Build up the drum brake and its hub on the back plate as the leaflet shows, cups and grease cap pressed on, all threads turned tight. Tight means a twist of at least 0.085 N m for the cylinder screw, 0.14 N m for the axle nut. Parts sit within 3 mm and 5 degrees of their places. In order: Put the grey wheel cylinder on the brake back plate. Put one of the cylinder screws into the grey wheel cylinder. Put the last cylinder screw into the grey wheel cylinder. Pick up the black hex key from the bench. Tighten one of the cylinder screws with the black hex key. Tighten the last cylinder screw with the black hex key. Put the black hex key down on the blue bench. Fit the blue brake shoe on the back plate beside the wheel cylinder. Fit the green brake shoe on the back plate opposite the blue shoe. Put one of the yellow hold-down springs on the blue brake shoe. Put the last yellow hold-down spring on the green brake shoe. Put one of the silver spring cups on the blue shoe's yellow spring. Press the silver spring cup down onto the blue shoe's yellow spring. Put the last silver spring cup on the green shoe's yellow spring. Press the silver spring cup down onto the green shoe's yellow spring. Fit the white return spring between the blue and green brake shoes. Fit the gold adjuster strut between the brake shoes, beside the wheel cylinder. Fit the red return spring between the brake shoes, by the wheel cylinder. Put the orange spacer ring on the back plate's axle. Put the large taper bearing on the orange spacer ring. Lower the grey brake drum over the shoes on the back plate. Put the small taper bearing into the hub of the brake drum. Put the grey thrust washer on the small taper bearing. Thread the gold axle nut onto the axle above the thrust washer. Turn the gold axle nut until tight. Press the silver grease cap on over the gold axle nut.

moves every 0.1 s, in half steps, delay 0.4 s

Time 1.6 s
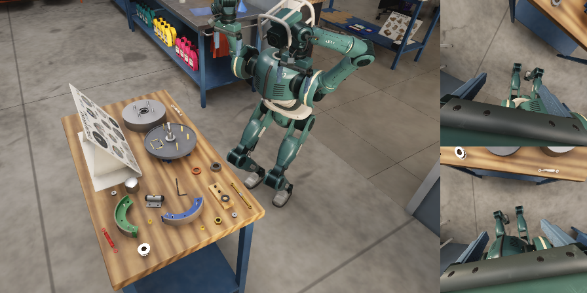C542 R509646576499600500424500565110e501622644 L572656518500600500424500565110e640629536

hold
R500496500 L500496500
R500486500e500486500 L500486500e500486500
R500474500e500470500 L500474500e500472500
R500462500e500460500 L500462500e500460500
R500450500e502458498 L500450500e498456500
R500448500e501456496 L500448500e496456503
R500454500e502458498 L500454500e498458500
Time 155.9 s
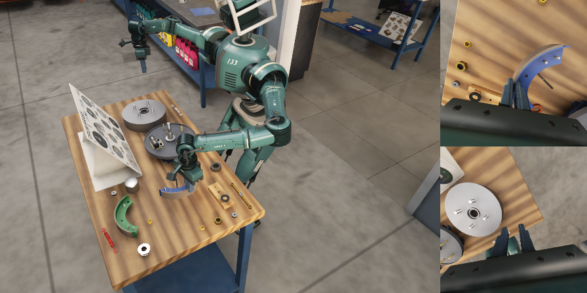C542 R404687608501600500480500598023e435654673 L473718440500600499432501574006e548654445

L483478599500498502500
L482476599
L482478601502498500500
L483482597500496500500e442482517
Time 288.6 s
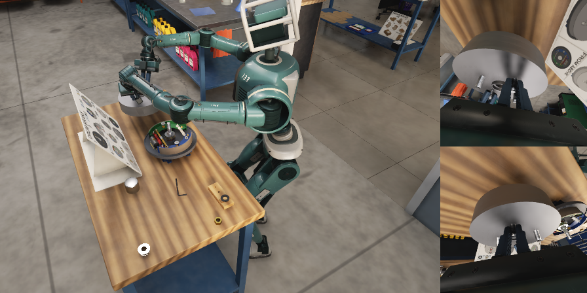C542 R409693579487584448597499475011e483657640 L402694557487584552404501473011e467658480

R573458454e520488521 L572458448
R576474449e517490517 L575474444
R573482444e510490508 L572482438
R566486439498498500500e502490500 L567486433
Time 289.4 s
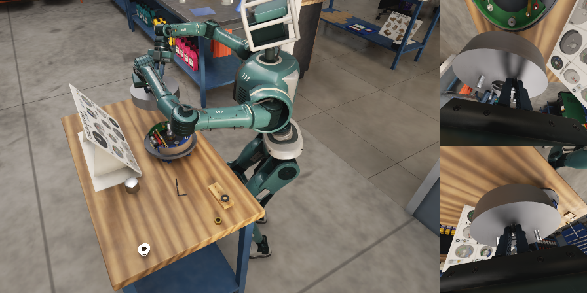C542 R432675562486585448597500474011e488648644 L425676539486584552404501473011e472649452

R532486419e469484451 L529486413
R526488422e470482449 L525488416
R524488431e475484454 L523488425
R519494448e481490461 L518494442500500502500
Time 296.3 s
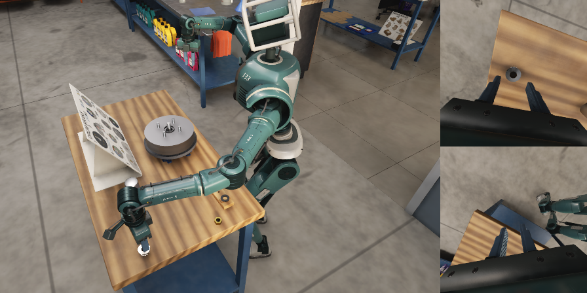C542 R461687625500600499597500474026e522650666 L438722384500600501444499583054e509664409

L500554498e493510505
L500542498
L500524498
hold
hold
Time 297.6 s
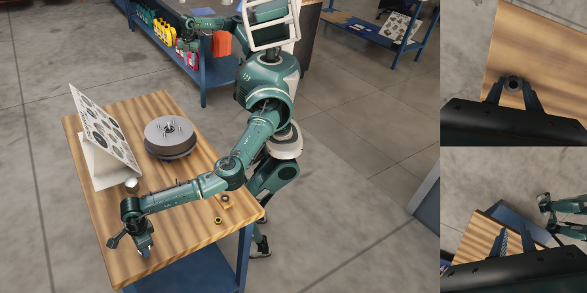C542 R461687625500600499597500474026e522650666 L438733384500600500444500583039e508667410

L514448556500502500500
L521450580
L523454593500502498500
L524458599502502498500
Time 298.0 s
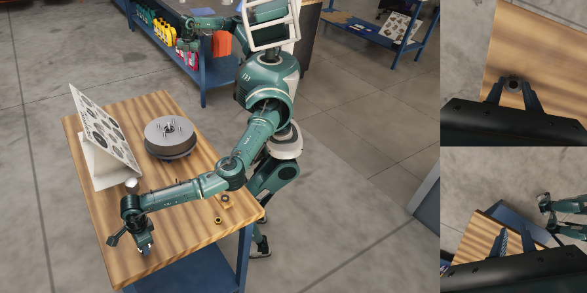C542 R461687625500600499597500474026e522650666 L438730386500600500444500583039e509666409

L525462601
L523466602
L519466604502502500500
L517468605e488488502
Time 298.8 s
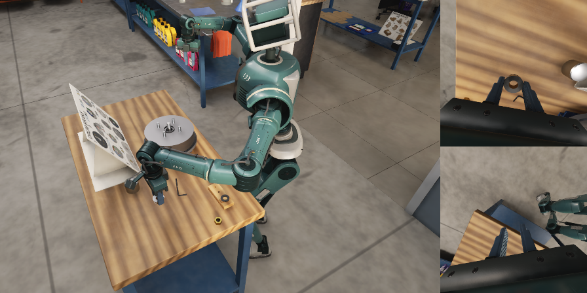C542 R461687625500600499597500474026e522650666 L447713425500600500446500584039e520662404

L499474606500502500500
L495474607e434490537
L493476607e433488545
L495478607500502500500e432486551
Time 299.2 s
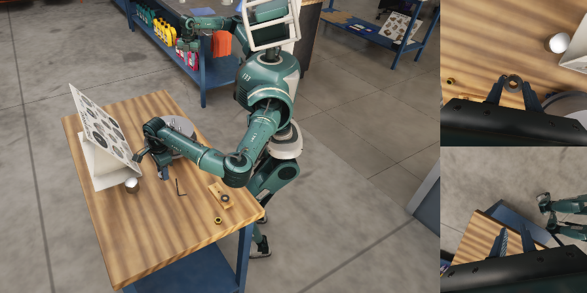C542 R461687625500600499597500474026e522650666 L449706447500600500447500584039e513660407

L495478605
L493476605502502500500
L493476605502502500500
L493478607
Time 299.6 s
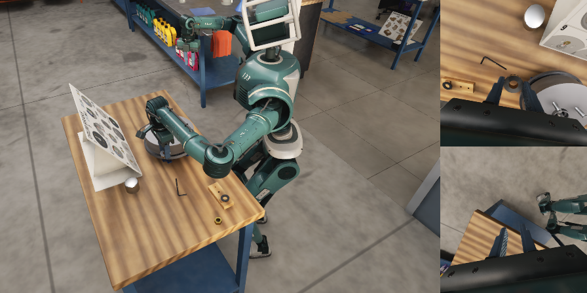C542 R461687625500600499597500474026e522650666 L448701470500600500447501585039e499658414

L493482605500502500500
L494486601500504500500
L494496578e468488559
L497506551
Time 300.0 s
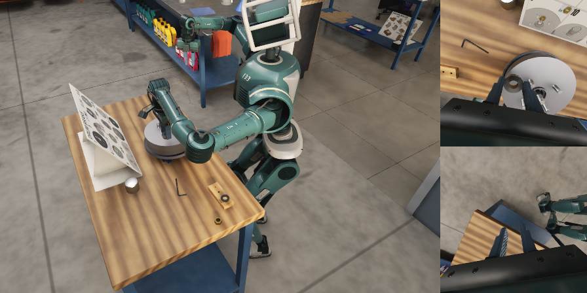C542 R461687625500600499597500474026e522650666 L446696493500600500449501586039e485656428

L498508525
hold
L500500500
hold
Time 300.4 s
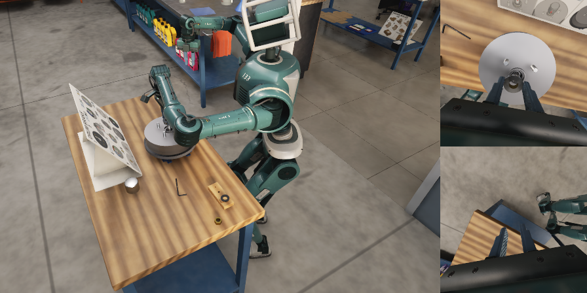C542 R461687625500600499597500474026e522650666 L445694512500600499450501587039e475654444

hold
L500500500
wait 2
L500502498
L500504498500500502500
L502508498
L502512500
L500516500
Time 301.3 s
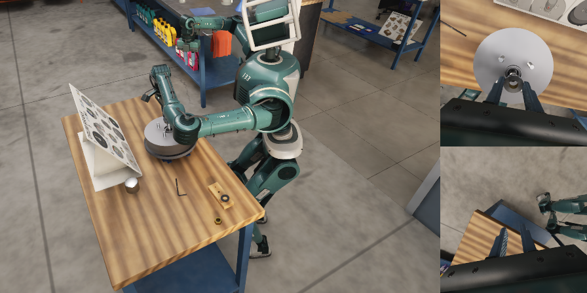C542 R461687625500600499597500474026e522650666 L445695514500600500450501587039e474654446

L500520500
L500534500
L500546500
L500536500
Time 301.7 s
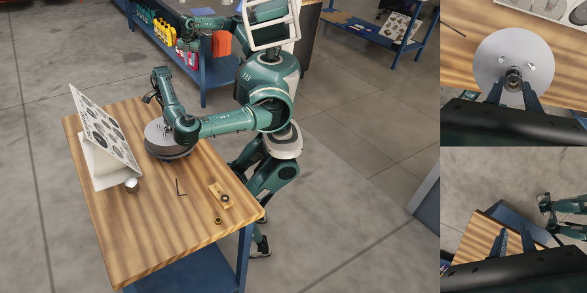C542 R461687625500600499597500474026e522650666 L445697514499600500450500587039e474655446

L500518500
L500506500
hold
hold
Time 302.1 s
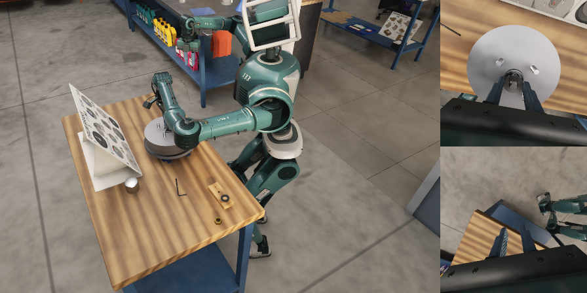C542 R461687625500600499597500474026e522650666 L445704514500600500450500587039e474658445

R498500476500510500500 L500502500500500500510
R499502447500522500504 L500498500500500500508
R498502421500534500500 L500476498
R497502407500542500503e444474472 L499450492
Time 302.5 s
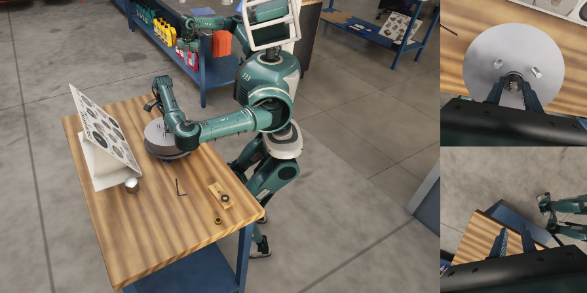C542 R461687625500600499597500474026e522650666 L445706514499600500450500587039e474659445

R498502399500546498500e437470465 L498436466
R497502397500546498500e433470457 L498440435
R497502395500546500500 L502456412
R495502395500546500505 L508474401e549488426
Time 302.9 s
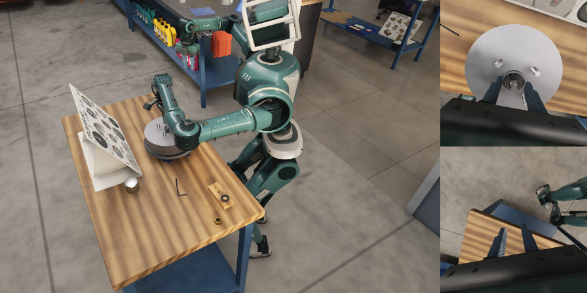C542 R461687613500600499590500456033e516648664 L445703514499600500450500587047e474659445

R495502395500546500500 L518484397
R497504395500548500500 L522488396
R497504397500548500500 L526490398
R495502397500546500505e445472423 L530492399
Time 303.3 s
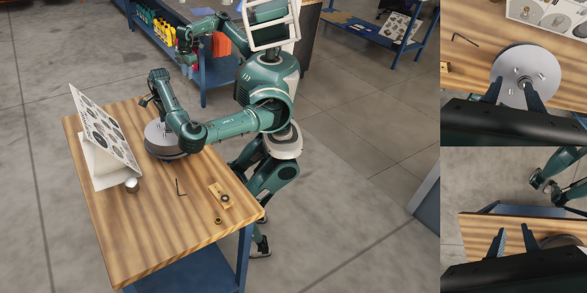C542 R460688590500600500570500429037e502642655 L445692499499600500450499587047e479654436

R495502397500546500500e450470416 L532492399
R497502395500548500500e455474411 L532492399
R497504397500546500500e463480409 L533492400
R495504395500546500505 L531492405
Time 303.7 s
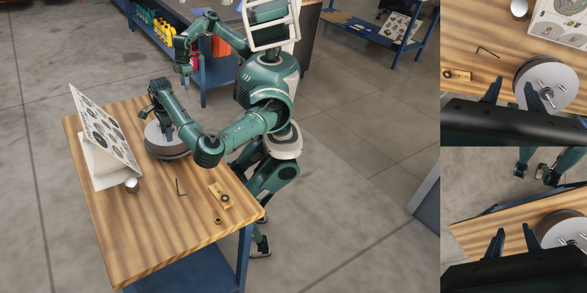C542 R459688568500600500542500409042e488637640 L450689477499600500450499587047e492654420

R496502399500546500500 L525494424
R497502405498542502500 L517496448500500498500
R497502425498534502500 L509498472
R499502447500524500500
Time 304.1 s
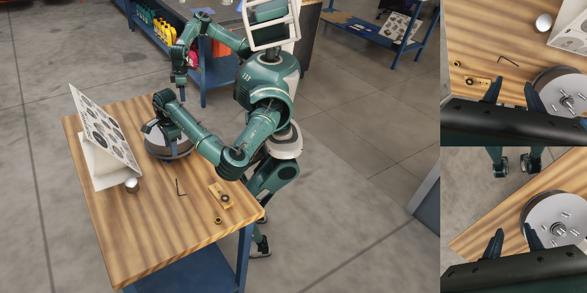C542 R458689545500600501508500400047e478631620 L457688455499600500450499587047e510655408

R499502472500514500500
hold
R500500500
hold
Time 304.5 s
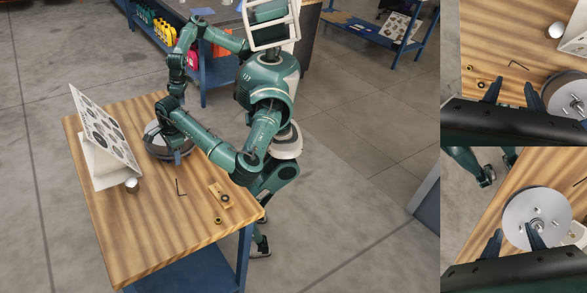C542 R458689527500600500480500402048e474629601 L461687445500600500450500587047e519656404

B500500501
B499502509
B498505523
B497508539
B496511553
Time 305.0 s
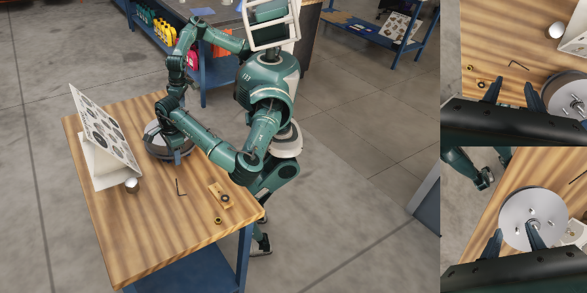C542 R458689525500600500476500403048e473629597 L461687445500600500450500587047e519656404

B495513564
B495514569
B495514569
B495513564
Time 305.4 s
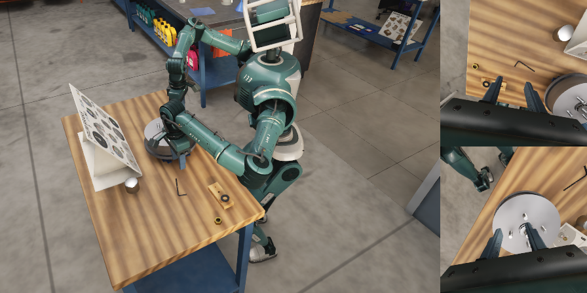C542 R459689517500600500482500402048e470629590 L467687438500600500445500583047e528656400

B495511556
B496508544
B498505528
B500503512
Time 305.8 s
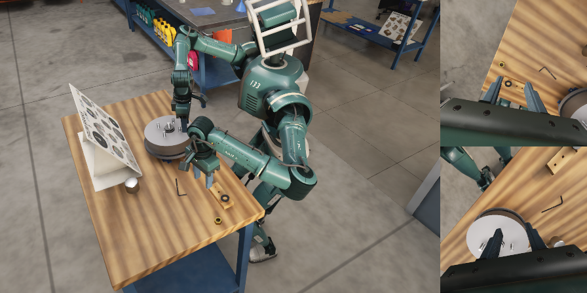C542 R467689492500600500502500400048e464629566 L490687416500600500429500571047e558656392

B500503510
B500505523
B501508540
B501512555
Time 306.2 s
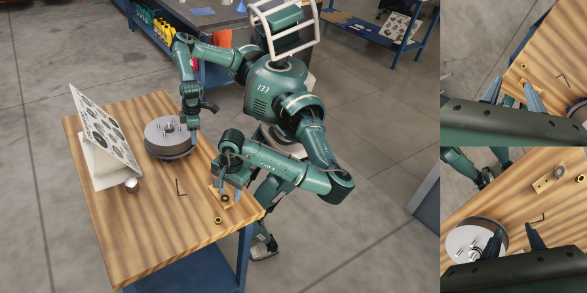C542 R476689476500600501516501401048e462629550 L509687404500600500420500560047e579656389

B500515564
B500515568
B500515567
B501514562
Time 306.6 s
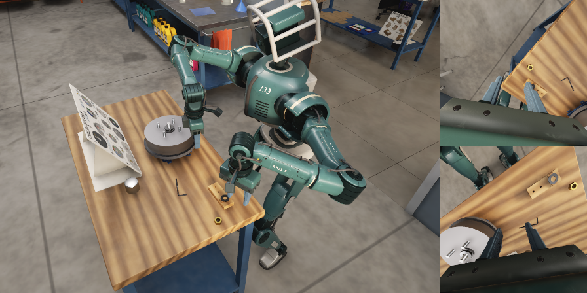C542 R480689469500600500522500403048e461629541 L518687399500600500417500555047e588656389

B501512553
B500508539
B500505523
hold
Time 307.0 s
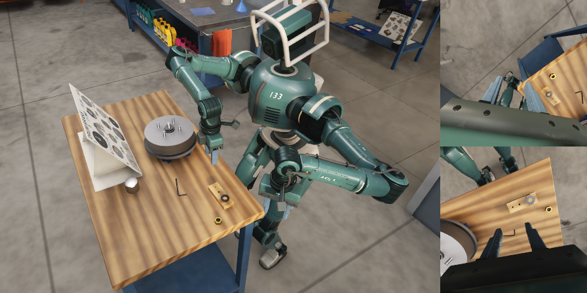C542 R495689447500600500541500409048e462629514 L546687387500600500407500537047e617656391

hold
hold
hold
hold
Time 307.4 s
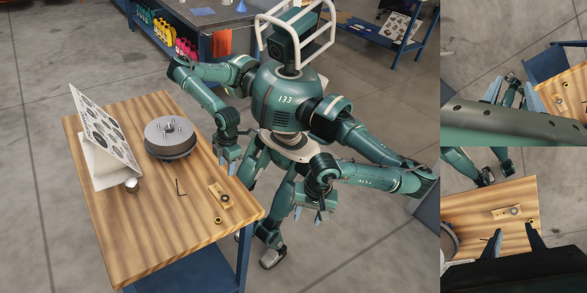C542 R507689436499600500552501415048e466629498 L565687382500600500403500526047e635656395

hold
hold
R500522500
R500546500
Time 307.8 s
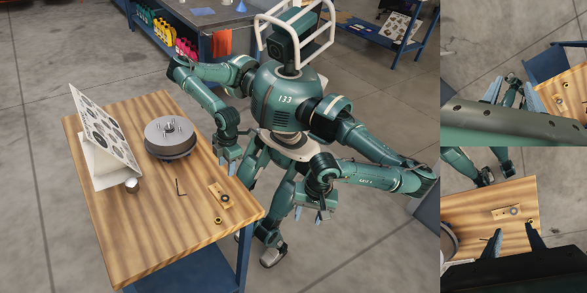C542 R506689436500600500552500415048e466629498 L564687382500600500403500526047e635656395

R500568500
R500580500
R500588502
R498582500
R498566500
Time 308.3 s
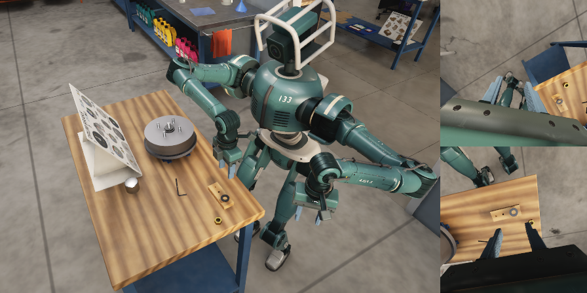C542 R506694436500600500552500415048e465631498 L565687382500600500403500526047e635656395

R500548500
R500524500
hold
hold
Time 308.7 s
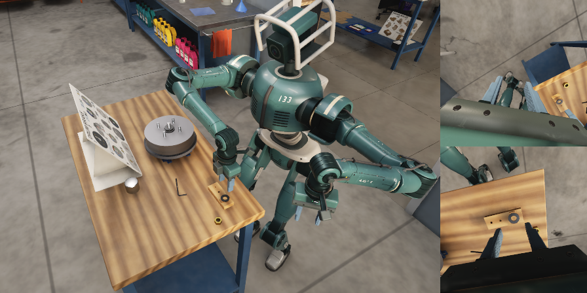C542 R506712436500600500552500415048e464639495 L565687382500600500403500526047e635656395

hold
hold
R498522500
R498546500500502498500
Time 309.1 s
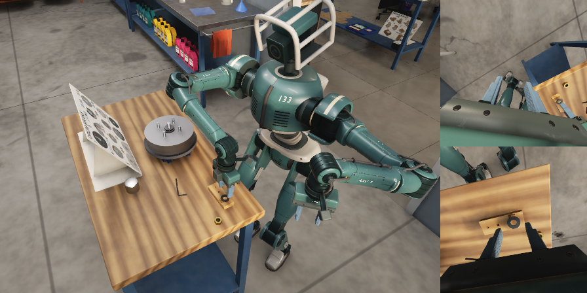C542 R506718436500600500552500415048e464643494 L565687382500600500403500526047e635656395

R498552500
R498542498
R500524500
hold
hold
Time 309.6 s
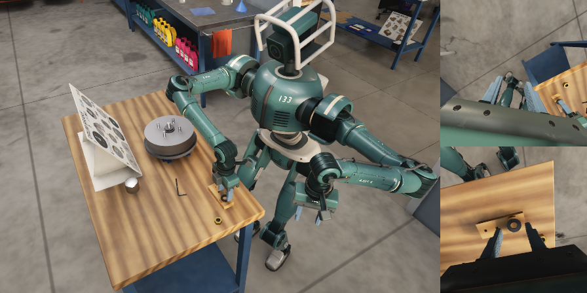C542 R506725436501600500551500414048e464645493 L565687382500600500403500526047e635656395

R500500500500500500460
R500500500500500500460
R500500500500500500460
R500500500500500500465
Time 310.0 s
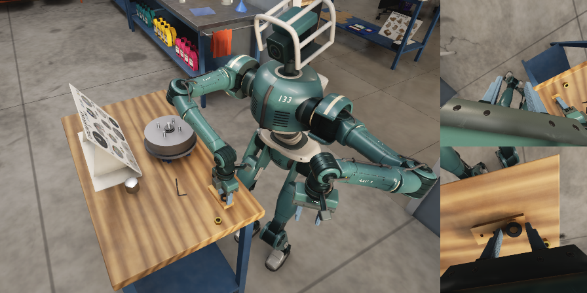C542 R506729436501600500551500414048e464648492 L565687382500600500403500526047e635656395

hold
hold
hold
hold
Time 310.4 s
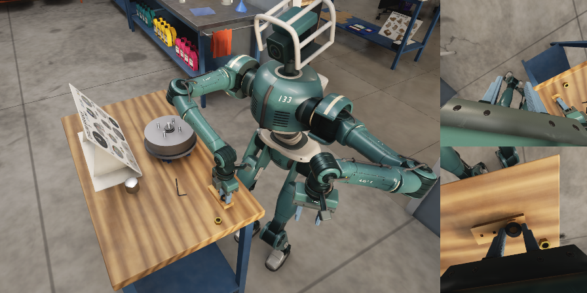C542 R506729436501600500551500414033e464648492 L565687382500600500403500526047e635656395

R492478510
R482458524
R464450547
R447454569
R437460581
R436464583e457470597
R436466585
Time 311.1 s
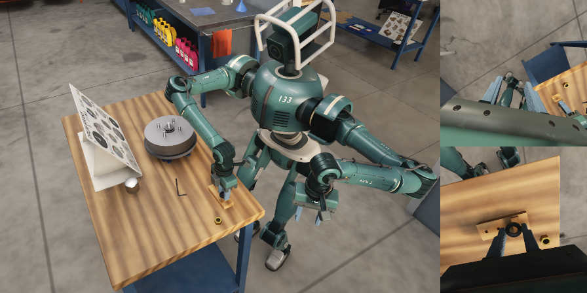C542 R504724438500600500551499414033e462646496 L565687382500600500403500526047e635656395

R436468585502502500500
R434470585
R434470583
R434468585
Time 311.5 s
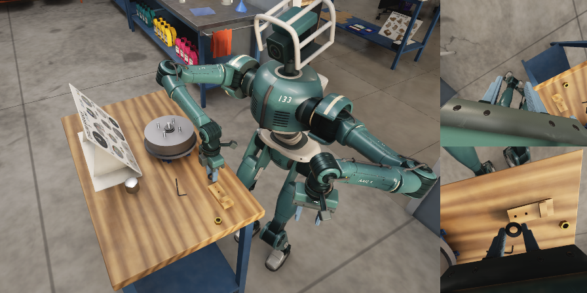C542 R491715454500600499551499414033e451639514 L564687382500600500403500526047e635656395

R434468585e499506618
R434470585e509508614
R434470583e516514609
R434470585500502502500
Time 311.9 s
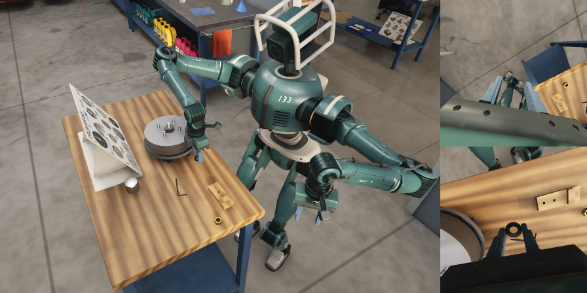C542 R478709472501600499551499414033e445637539 L564687382500600500403500526047e635656395

R434470585
R434474583
R437478579
R449492564
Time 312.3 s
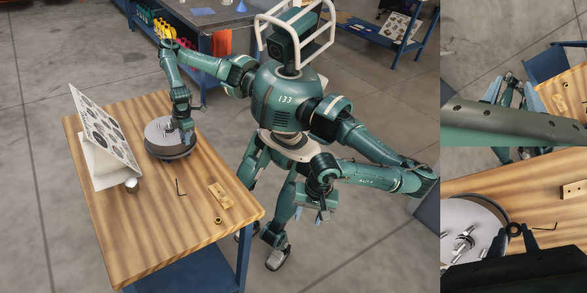C542 R463702490501600499551499414033e447640564 L565687382500600500403500526047e635656395

R464504545
R480506524
hold
hold
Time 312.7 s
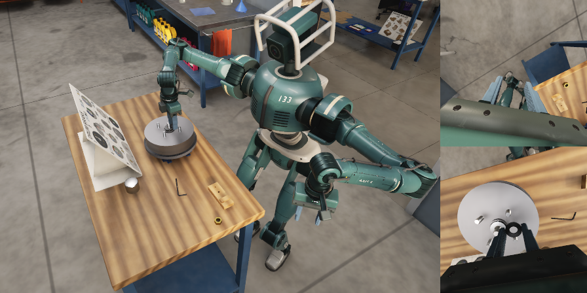C542 R450696508500600499550499413033e453648583 L565687382500600500403500526047e635656395

hold
hold
hold
R498502498
